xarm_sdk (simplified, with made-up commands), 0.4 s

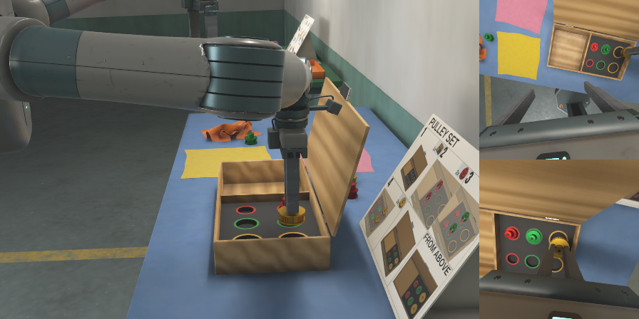R 604 -237 925, 0 0 -100, -33 -94 0, 21. L 547 139 1172, 0 0 -100, 0 -100 0, 128. Base. Camera 177 -1153 1379, 31 89 -33, 94 -34 -4
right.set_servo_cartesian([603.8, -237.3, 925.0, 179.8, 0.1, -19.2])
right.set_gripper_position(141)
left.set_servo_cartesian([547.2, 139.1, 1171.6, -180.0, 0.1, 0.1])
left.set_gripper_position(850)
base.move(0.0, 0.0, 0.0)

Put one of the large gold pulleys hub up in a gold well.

right.set_servo_cartesian([607.9, -235.2, 889.4, 180.1, -0.2, -19.1])
right.set_gripper_position(101)
left.set_servo_cartesian([547.0, 138.5, 1171.8, -180.0, 0.0, 0.1])
